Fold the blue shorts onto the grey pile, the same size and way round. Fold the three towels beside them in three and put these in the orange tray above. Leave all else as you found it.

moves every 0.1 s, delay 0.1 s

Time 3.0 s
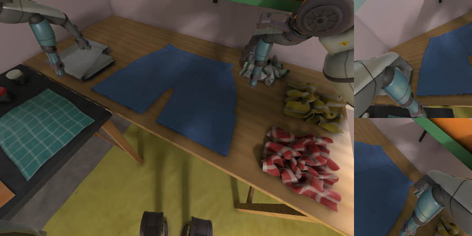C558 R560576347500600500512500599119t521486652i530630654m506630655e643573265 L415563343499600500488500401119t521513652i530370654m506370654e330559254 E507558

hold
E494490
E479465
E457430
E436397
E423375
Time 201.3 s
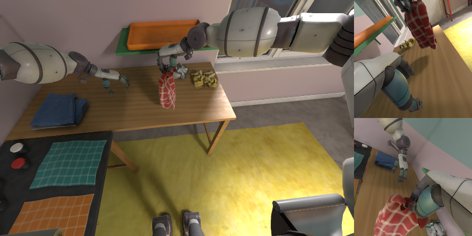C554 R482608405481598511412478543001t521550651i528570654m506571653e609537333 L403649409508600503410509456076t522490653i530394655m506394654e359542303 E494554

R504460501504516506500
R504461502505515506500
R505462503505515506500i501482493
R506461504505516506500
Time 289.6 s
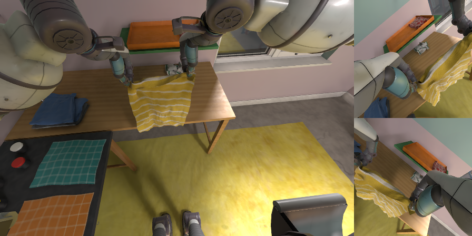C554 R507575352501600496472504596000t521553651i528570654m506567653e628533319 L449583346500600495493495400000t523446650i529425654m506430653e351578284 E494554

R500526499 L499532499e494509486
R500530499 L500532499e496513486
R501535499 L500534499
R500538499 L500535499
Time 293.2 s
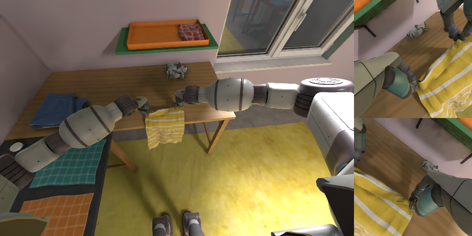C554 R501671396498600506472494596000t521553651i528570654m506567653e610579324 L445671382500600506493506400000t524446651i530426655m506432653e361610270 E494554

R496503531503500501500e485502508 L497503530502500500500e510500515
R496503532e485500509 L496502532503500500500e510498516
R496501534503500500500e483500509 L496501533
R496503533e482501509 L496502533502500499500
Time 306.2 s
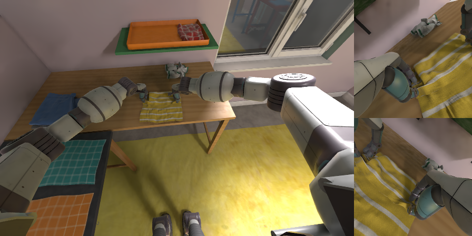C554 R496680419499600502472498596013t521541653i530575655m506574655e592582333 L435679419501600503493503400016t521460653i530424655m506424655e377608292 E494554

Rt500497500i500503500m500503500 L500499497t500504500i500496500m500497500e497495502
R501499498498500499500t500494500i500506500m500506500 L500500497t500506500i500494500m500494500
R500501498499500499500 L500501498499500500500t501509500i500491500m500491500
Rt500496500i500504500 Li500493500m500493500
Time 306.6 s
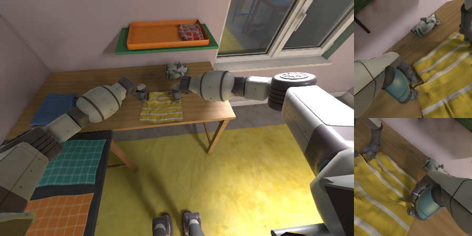C554 R496680418500600500472499596019t521538653i530578655m506578655e592581333 L435679418500600501493501400023t521464653i530421654m506420654e376606292 E494554

R500500500 Lt500504500
hold
hold
hold
R500497500 L500497500
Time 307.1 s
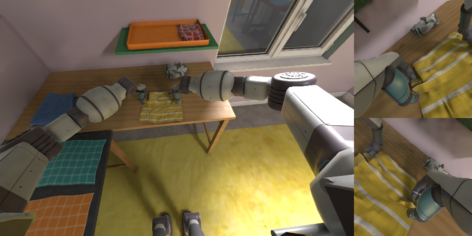C554 R496680418500600500472500596029t521533653i530583655m506583655e592581333 L435679417500600500493500400039t521472653i530412654m506412654e376606292 E494554

R500493500500501500500 L500493500500499500500
R500488500500502500500 L500489500
R500486500500502500500 L500487500500498501500
R500484500500502501500 L500486500
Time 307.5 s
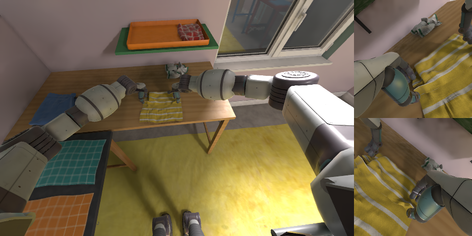C554 R496677418500600500473500596029t521533653i530583655m506583655e593580333 L435676417500600500494500400039t521472653i530412654m506412654e376606292 E494554

R500483501500502501500 L500484500500498500500
R501484503500503500500e502490502 L500484501500498500500
R500485504500503500500 L500485503500497500500
R499486509500503500500 L500486506500497500500
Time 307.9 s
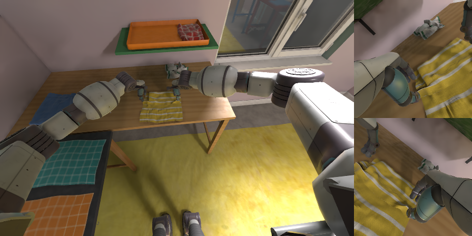C554 R496670419500600500477500597029t521533653i530583655m506583655e594577334 L435670417500600500497500400039t521472653i530412654m506412654e374604292 E494554

R499488512500503500500 L501488508499497500500
R499489515500503500500 L501490510499497500500
R499490515500503500500 L501490510500497500500
R499494513 L501493508
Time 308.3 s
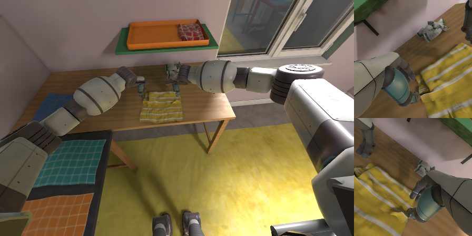C554 R496665424499600500481500598029t521533653i530583655m506583655e593575335 L435665421500600500502500400039t521472653i530412654m506412654e376603295 E494554

R498496509500501499500 L501495506500498500500
R500497506 L500497504
R500498502500501500500
hold
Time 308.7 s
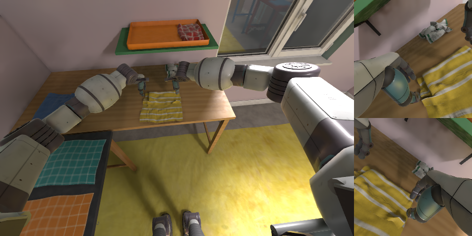C554 R496664427500600500482500598029t521533653i530583655m506583655e590574336 L436663423500600500504500400039t521472653i530412654m506412654e378602297 E494554

hold
hold
R500501505 L500501504
R499502510500501500500 L500502508500499500500t500499500i500501500m500501500
R499503515e488498505 L501503513
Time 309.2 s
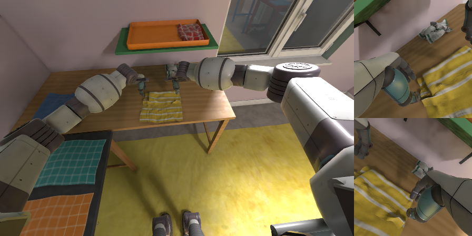C554 R496664428500600500483500598029t521533653i530583655m506583655e590574337 L435664423500600500504500400039t521472653i530412654m506412654e378602298 E494554

R499504519500502500500t500499500i500501500m500501500 L501504516500498501500t500498500m500502500
R499506522500502500500 L500507519500497501500t500498500m500501500
R498509522500503500500 L501509519500497500500t500493499i500504500m500502500
R498512520500503500500 L500512518500497500500t500499500i500502500
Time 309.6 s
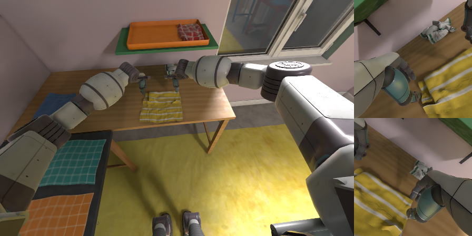C554 R495665435500600499485501599031t521533653i530584655m506584655e584574338 L436665429500600499506499400036t521470653i530413654m506414654e383602302 E494554

R499512518500503499500 L501512516500497500500t500495499i500503499m500502499
R499514514 L501514512t500502500i500500501m500501500e514499510
R499516512500501500500 L501516509t500502501i500500501
R500517509 L500517507
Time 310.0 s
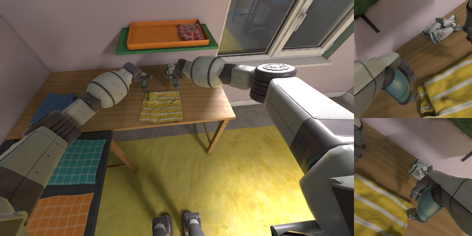C554 R495670442500600498489502599031t521532653i530584655m506584655e576578340 L436670436500600499510499401030t522466652i530416654m506416654e390602306 E494554

R500517507 L501518506
R500515505e490505500 L501515504
R500512503 L501512502
R499506502
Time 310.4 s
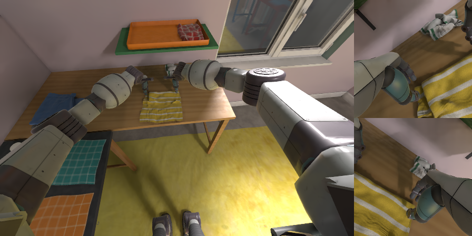C554 R495676444500600498489502599031t521532653i530584655m506584655e571581340 L436676438500600499510499401033t521469654i530416655m506416654e395603308 E494554

L500503500
hold
hold
hold
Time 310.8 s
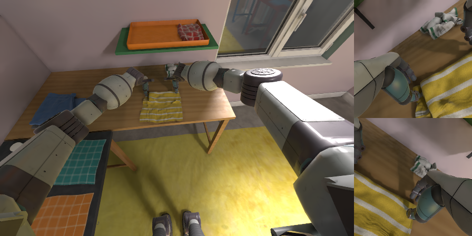C554 R495679445500600498489502599031t521532653i530584655m506584655e569582340 L436679439500600499510499401033t521469654i530416655m506416654e396604308 E494554

R500503500 L500503500
R500507500 L500508500
R500512499 L500512499
R500513500 L500514499
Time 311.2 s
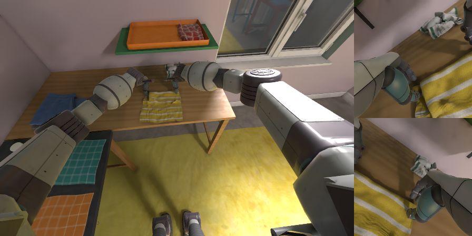C554 R495679445500600498489502599031t521532653i530584655m506584655e569582340 L436679439500600499510499401033t521469654i530416655m506416654e396604308 E494554

R500511500 L500510500
R500506500 L500506501
R500506499
R500505501
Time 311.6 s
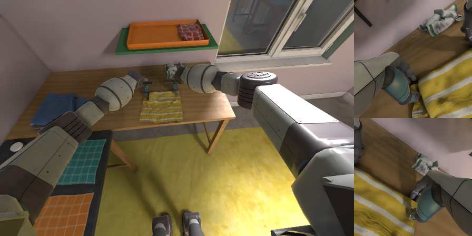C554 R495684445500600499489501599031t521533653i530584655m506584655e567585339 L436683439500600499510499401033t521469654i530416655m506416654e398605308 E494554

R500505501
L499504501t500500499
Rt501499500
R500504501 Li500500499
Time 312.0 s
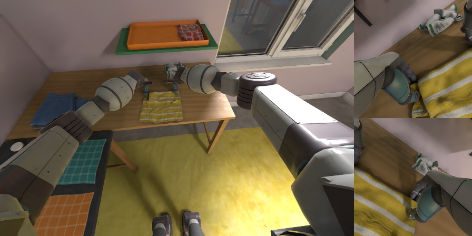C554 R495684446500600499489501599031t521533653i530584654m506584655e567585340 L436683439500600499510499401032t521469653i530416655m506416654e398605309 E494554

hold
L500503501t501499501
Rt501499501m499501500
hold
hold
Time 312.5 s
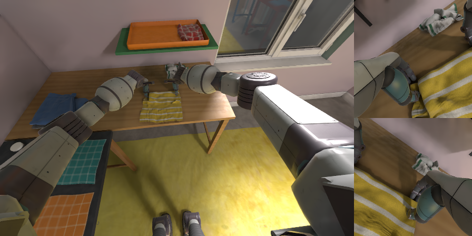C554 R495684446500600499489501599031t521532653i530584654m506584655e567585339 L436683439500600499510499401032t521468653i530416654m506416654e398605309 E494554

Rt501501500i500499500m500498500 Lt500499500m500501500
R500503501t501503500m501499500 Li500498500m499500500
Rt501508498i500496499m501497499 Lt501493499i500502500m500502500
Rt501512497i500492498m500496499 Lt500499500i500500501m500501500
R500504501t500499500i500499500m500499500
Rt500494501 Lt501491498i500504499m500503499
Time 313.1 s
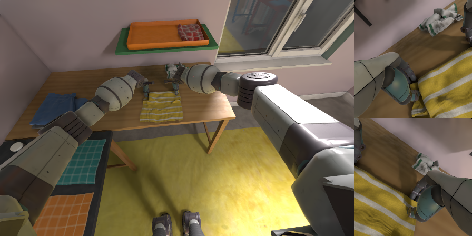C554 R495684445500600498489502599021t522539652i530580654m506581654e567585339 L436683439500600498510498401029t521466653i530416654m506417654e397605308 E494554

Rt500495502m500500501 Lt501484496i500509497m500505498
R500504500t500500501i500501500 Lt502476493i500514496m500508498
Rt501511498i500494499m500496499 Lt500506502i500497501m500499501
R500505499t502520494i500487497m500493498 L500502501t499512504
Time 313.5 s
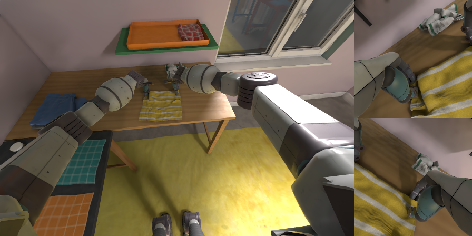C554 R495684446500600499489501599023t521537653i530581654m506581654e567585339 L436684438500600499510499401008t522452649i530425652m506423653e398606308 E494554

Rt502517495 L500503501t500503501i500500501m500500501
Rt501505498i500496499 L500506500t499507502i500500501m500500501
R500504500t500497501i500500501m500499500 Lt499508502
Rt499495502i500502501m500501501 Lt499509502m500499500
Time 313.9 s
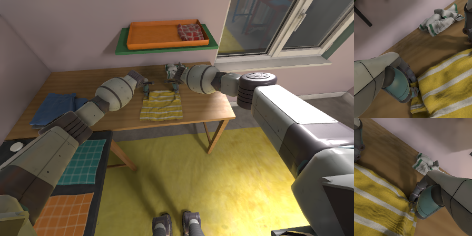C554 R495684445500600499489501599002t523551649i530572652m506575653e567585339 L436683439500600499510499401015t522457652i530422654m506421654e398605308 E494554

R500505500t499494502i500503501 Lt500509502
Rt499494502 L500506499t500509502
Rt499494502i500503501 Lt500504501i500501500m500502500
Rt499494502i500503501m500501501 Lt500500501i500502500m500501500
Rt499493503i500504502 L499505499t501494498i500506498m500502499
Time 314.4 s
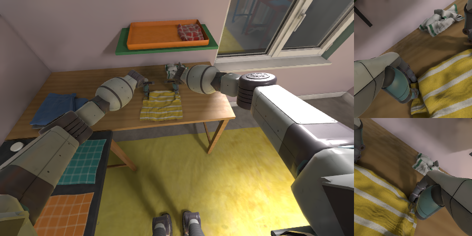C554 R495684446500600499489501599005t522548650i530572653m506575653e567585339 L436683439500600499510499401020t521461653i530421655m506421654e398605309 E494554

R500505501t500495502i500503501 L499505500t502485496i500512497m500505498
Rt500504499i500498499m500498499 Lt503475491i500516494m501509497
R500505501t501511497i500493498m500495499 Lt503478492i499514495
R501504501t502514495i500491497m500495498 Lt503483493m500506498
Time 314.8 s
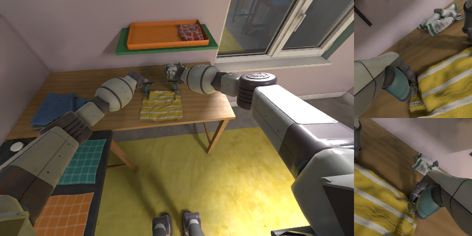C554 R495684446500600499489501599007t522547651i530573653m506575654e567585340 L436684439500600499510499401003t522451650i530430652m506425653e398606309 E494554

R501503501t503519493i500487496m500493498 Lt503483493i499513495
L500503501t503482493m500503499
R500504500t502515494i499489496 L500504500t503483494
Rt501512495i499490496 Lt503485495i500513496m500502500
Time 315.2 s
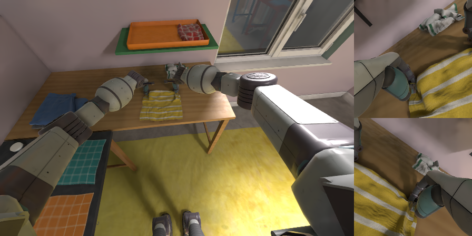C554 R495684445500600499489501599000t522552650i531571653m506569652e567585339 L436684439500600499510499401000t521448649i529429652m506432651e398606308 E494554

Rt501508498i499492498m501499500 L500505500t502488496i500512497
R500505500t501504499i500494499m500500501 Lt502491497i500511497m500501501
R500506500t500502500i500496499m500501501 L500506500t502493498i500508498m500499501
Rt500501500i500497499 Lt501497500i500505499
Rt500499501i500499500 Lt501499500i500504499m500497501
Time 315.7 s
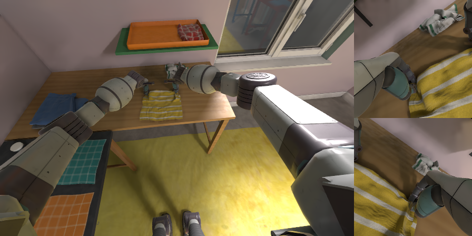C554 R495684446500600499489501599000t522552651i530570654m506570653e567585339 L436684439500600500510500401000t521448650i529430653m506433652e398606308 E494554

Lt501498500m500498501
R500506500t501505498i499494498m500498499 Lt501493497i500508497m500501500
R500505500t502513495i499489496m500495498 L500506500t502488496i500511496m500504499
Rt503521491i499483494m501492497 Lt503479491i500517493m500506497
